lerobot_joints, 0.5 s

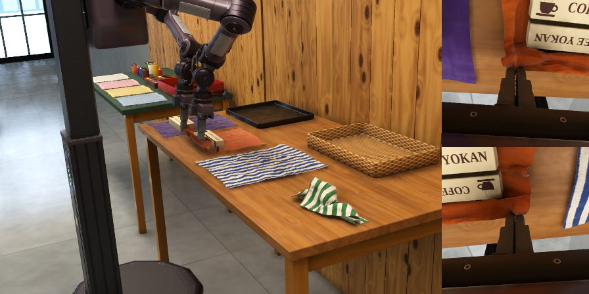R joints 71 30 -119 109 -59 -20 -12, 280 -108 65, -13 0 -99, -5 -100 0, 1. L joints 72 24 -119 105 -60 -18 -14, 286 80 64, -13 1 -99, -5 -100 0, 2. Torso joints 879. Base. Camera -367 -1773 588, 38 87 -30, 91 -41 -6
{"right_j1.pos": 71.5, "right_j2.pos": 30.1, "right_j3.pos": -118.9, "right_j4.pos": 108.5, "right_j5.pos": -59.3, "right_j6.pos": -20.0, "right_j7.pos": -11.7, "right_grip.pos": 1, "left_j1.pos": 71.8, "left_j2.pos": 23.9, "left_j3.pos": -118.5, "left_j4.pos": 105.1, "left_j5.pos": -60.5, "left_j6.pos": -18.2, "left_j7.pos": -13.7, "left_grip.pos": 2, "t1.pos": 879.4, "forward.pos": 0.0, "left.pos": 0.0, "turn_left.pos": 0.0}

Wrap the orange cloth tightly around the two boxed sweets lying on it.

{"right_j1.pos": 73.1, "right_j2.pos": 27.4, "right_j3.pos": -115.4, "right_j4.pos": 97.0, "right_j5.pos": -65.3, "right_j6.pos": -0.6, "right_j7.pos": -18.3, "right_grip.pos": 1, "left_j1.pos": 73.1, "left_j2.pos": 20.8, "left_j3.pos": -115.1, "left_j4.pos": 92.8, "left_j5.pos": -66.5, "left_j6.pos": 0.8, "left_j7.pos": -21.0, "left_grip.pos": 4, "t1.pos": 879.4, "forward.pos": -0.1, "left.pos": 0.1, "turn_left.pos": 0.0}
